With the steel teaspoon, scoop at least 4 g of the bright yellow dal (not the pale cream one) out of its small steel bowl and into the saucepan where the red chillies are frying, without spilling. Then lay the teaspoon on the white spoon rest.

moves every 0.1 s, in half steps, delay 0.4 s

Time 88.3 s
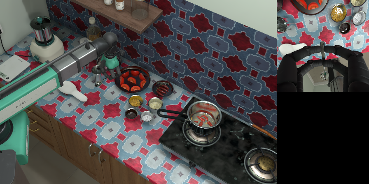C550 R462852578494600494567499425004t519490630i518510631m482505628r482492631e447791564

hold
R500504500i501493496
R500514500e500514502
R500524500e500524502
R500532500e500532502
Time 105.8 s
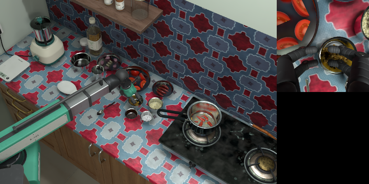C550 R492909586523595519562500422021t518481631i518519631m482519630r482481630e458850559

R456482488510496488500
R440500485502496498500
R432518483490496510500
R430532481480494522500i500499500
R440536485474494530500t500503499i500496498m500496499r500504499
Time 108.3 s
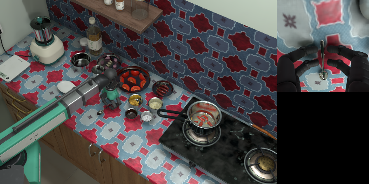C550 R460915577495600495570500429018t518483631i518517631m482517631r482483631e445854563

hold
Rt500505501i500496501m500495500r500505500
hold
Rt500504500i500495500m500495499r500506499
Rt500503500i500495500m500495500r500506500
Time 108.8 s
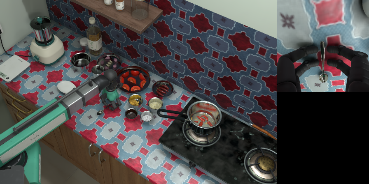C550 R460916577495600495570500429017t518483630i518516630m482517631r482483631e445855563

Rt500503500i500495500m500495500r500505500
Ri500495500m500495500r500505500
Ri500500501m500500499r500500499
Rt500500499i500497498m500497498r500504497
Rt500502498i500495497m500495497r500507496
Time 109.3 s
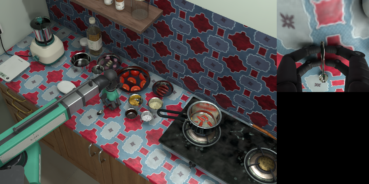C550 R460916577495600495570500429007t518489630i518511630m482511630r482489631e445855563

Rr500506497
hold
hold
hold
hold
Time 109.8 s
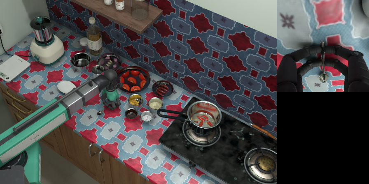C550 R460916577495600495570500429004t518490630i518509630m482509630r482491630e445855563

R500496500
R500484500e500484500
R500470500e500470500
R500456500e500462500
R500446500e502458502
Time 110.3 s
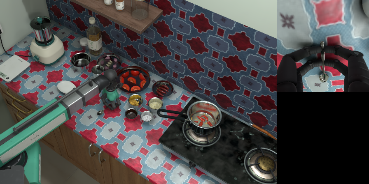C550 R460916577495600495570500429004t518490630i518510630m482509630r482492630e445855563

R500442500i500494497r500503499e502456502
R500444500e502458502
R500444500e500458500
R500444500e500458500
R500446500e500458500
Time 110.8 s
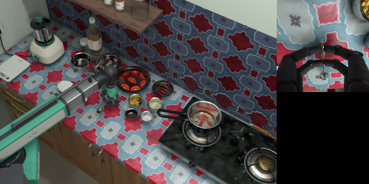C550 R460908577495600495570500429004t518490630i518509630m482509630r482492630e445846563

R500454500e498458500
R500472500e498472498
hold
hold
R508502502504500496500
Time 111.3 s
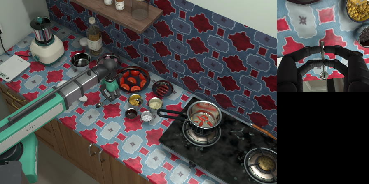C550 R460895577494600495570500429003t518490630i518509630m482509630r482492630e445834563

R520500508508502490500
R536500514514504484500
R552496519522504476500
R564490521528506470500
R572482521530506466500
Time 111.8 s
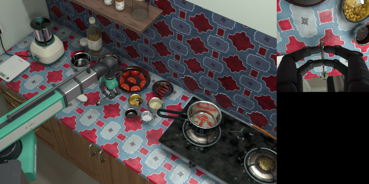C550 R461892577496600496570500429003t518490630i518509630m482509630r482492630e445830563

R576474521532508462500
R574464519534508462500
R570454513532506462500
R568444509532506462500
R564436505532508462500
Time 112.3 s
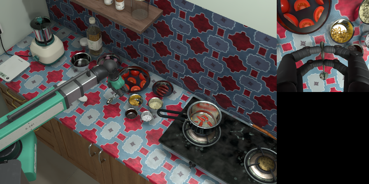C550 R477890583520597517567499425003t518490630i518509630m482509630r482492630e446830557

R560432501532508462500
R550434498528506464500
R540438496522504468500
R526454496516504478500
R516470496512502486500i500494496r500503500
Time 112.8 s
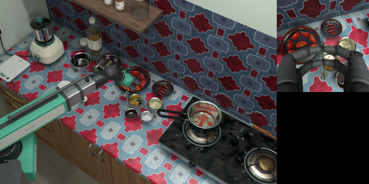C550 R497876588553574541561500421003t518490630i518509630m482509630r482492630e445830547

hold
R502496498
hold
hold
hold
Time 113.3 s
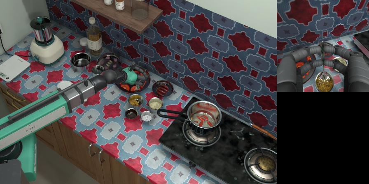C550 R508861587570551550558501419003t518490630i518509630m482509631r482492630e444830541

R498510500e498510502
R500526500e498526502
R500540500e500538502
R500550500e502542502
R500556500e502544504
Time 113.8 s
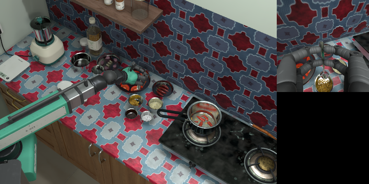C550 R508861587570550551558501419004t518489630i518509630m482509631r482492631e444830541

R500552500e502542504
R500546500e500542502
R500534500e496540498
R500518500e496522500
hold
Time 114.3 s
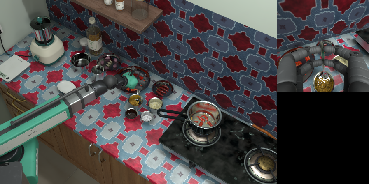C550 R508872587570551550558501419004t518489630i518509630m482509631r482492631e444840541

hold
hold
hold
R508516508494502508500
R516534514488502516500
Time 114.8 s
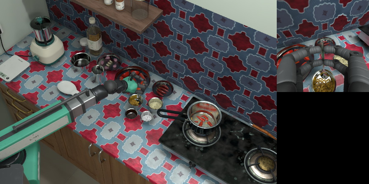C550 R508879587571549551558501419004t518489630i518509630m482509631r482492631e444848541

R522546518484500522500
R522552514482500528500
R518552512480500528500
R514546510480500526500
R510538508484500524500
